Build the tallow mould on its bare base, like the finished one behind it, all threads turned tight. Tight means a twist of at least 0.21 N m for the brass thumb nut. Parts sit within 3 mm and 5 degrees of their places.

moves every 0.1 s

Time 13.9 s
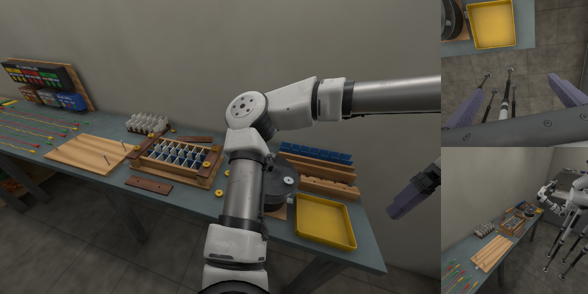C539 R588568288500600500598500481110e516543329

R500500500500500500460
R501502504500498500460
R502506510500494500460
R503511517500489500500
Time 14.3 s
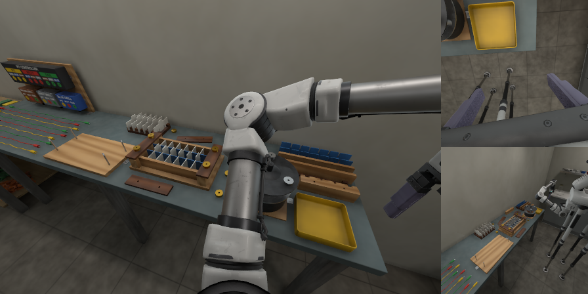C539 R589569291500600500599500487100e515543329

R504515523500485500460
R505517527500483500463
R506519529500482500500
R506519529500482500500
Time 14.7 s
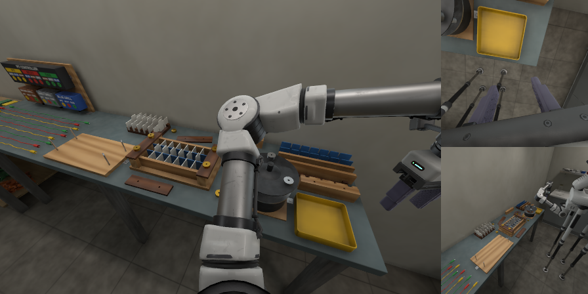C539 R591577302500600499599500511056e512545331

R505519529501482500500
R505519529501482499500
R506519529500481499500
R506518530500481500500
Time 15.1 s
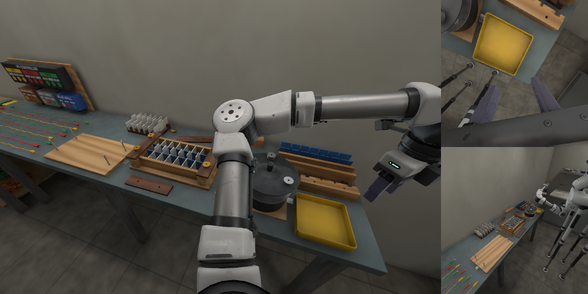C539 R593584312500600499594500534056e509548332

R506518529501482500500
R505518529501482500500
R505519529500482500500
R505519529500482500500
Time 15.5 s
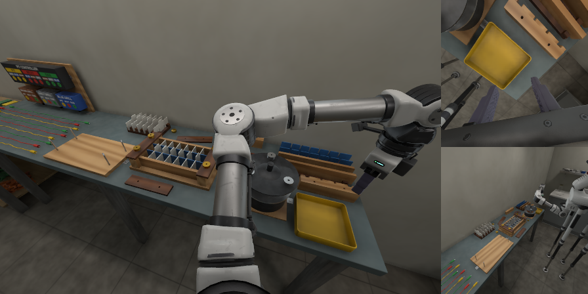C539 R596593326499600499580501561056e508551333

R506519529501481499500
R506518529501481499500
R506518529500482500500
R506519529500482500500
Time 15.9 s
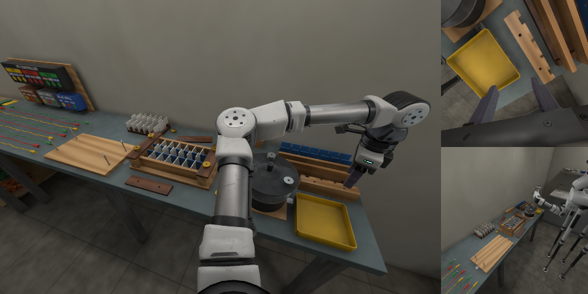C539 R598600337500600500563500578056e509554334

R506519529501482500500
R505518528501482499500
R505516526500484499500
R504513521500487500500
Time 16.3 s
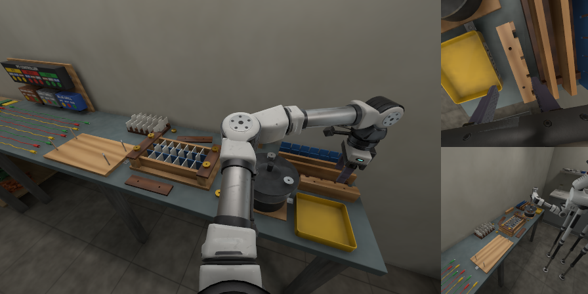C539 R600608349500600499539501592056e512557335

R503510515501490500500
R502506509501494500500
hold
R500500501
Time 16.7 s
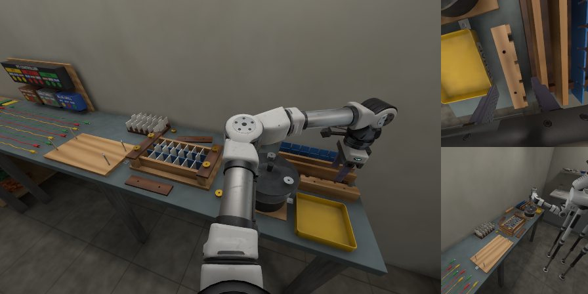C539 R601610352500600500532500595056e513558335

hold
hold
R499506499
R498515498499499500500
R498524498
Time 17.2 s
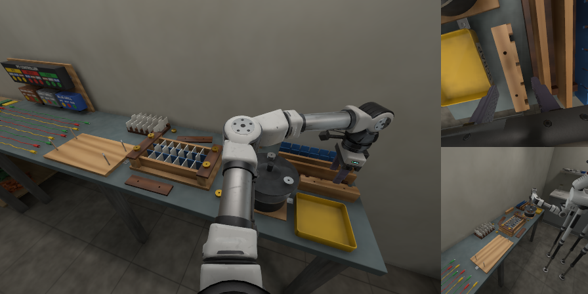C539 R601613352500600500532500595056e513560335

R498528499
R499526499
R500522500
R500519500
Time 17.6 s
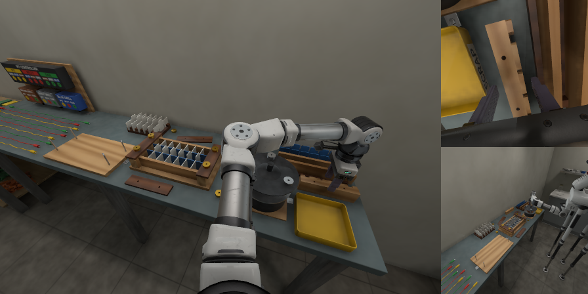C539 R600625352500600499531501595056e512565336

R500516500
R500511500
hold
R500501500
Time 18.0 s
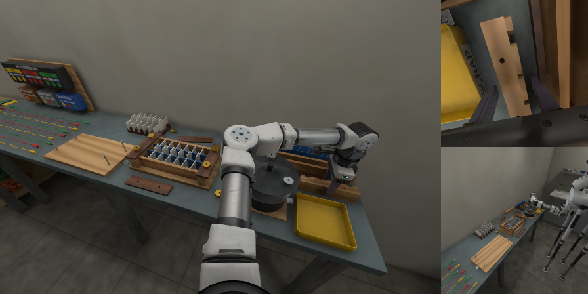C539 R600628352500600499531501595056e512567337

hold
R500500500500500500460
R500500500500500500460
R500500500500500500460
hold
R500500500500500500460
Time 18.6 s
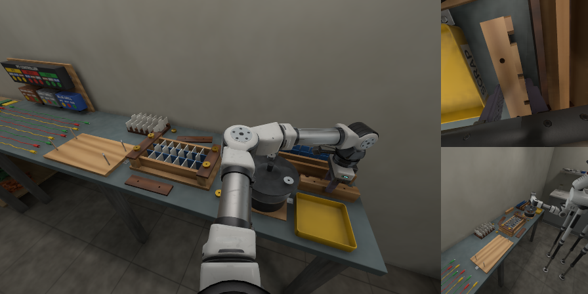C539 R600628352500600499531501595036e512567337

R500500500500500500464
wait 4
R500489500
R500477500
R500462500
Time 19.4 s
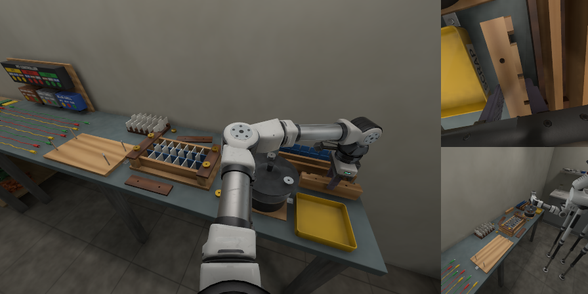C539 R600624352500600499531501595036e512565336

R500453500
R500445500
R497443499500499500500
R485447499500496500500
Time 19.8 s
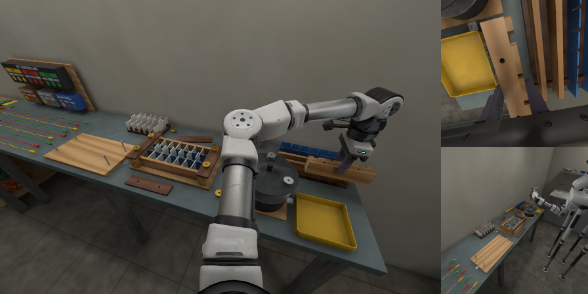C539 R599600352500600499531501595036e512555334

R471454499500492500500
R458463499500489500500
R452469498500488500500
R448475497499487501500
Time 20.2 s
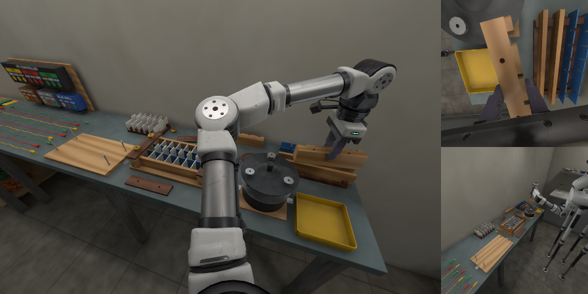C539 R582585351500600500515500599036e498546331

R446480497499486501500
R444487497499485500500
R442493498500485500500
R441497498500485501500
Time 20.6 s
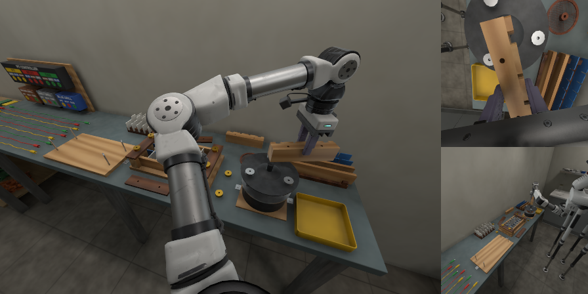C539 R561580350500600499497501600036e477542326

R441500498500485501500e449504480
R442501497499485500500
R442501497499484500500
R442499497499484500500
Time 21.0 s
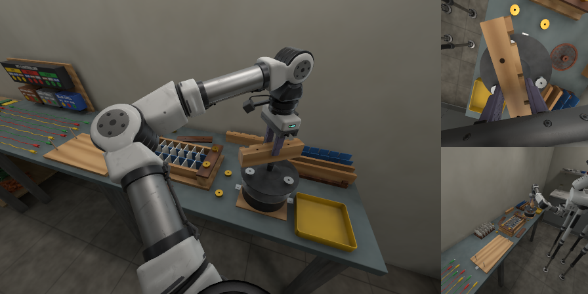C539 R534580349500600499472501596036e457543316

R441500498500485500500
R441501498500485500500
R442503498500485501500
R443505497499485501500
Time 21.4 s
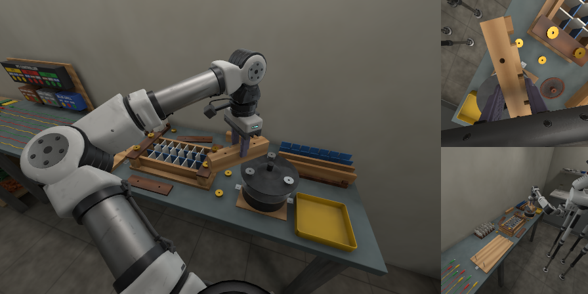C539 R510581348500600500452500588036e439546302

R443507497500485500500
R443508498500485500500
R443509498500485500500
R443510498500486500500e479503460
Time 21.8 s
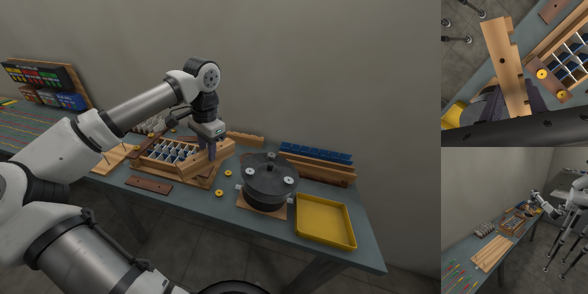C539 R486585347501600499434501575036e427551287

R443511498500486501500e483495457
R443510497500485501500e486498461
R443510497500485500500e487505466
R443510498500485500500e488510470
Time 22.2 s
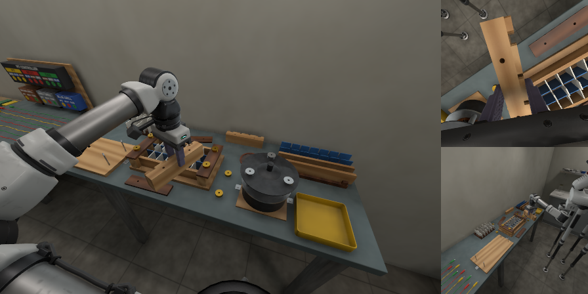C539 R462590345501600500420501560036e420551271

R443510498500485500500e491509474
R443510498500485500500
R443510498500485501500
R443510497500485501500
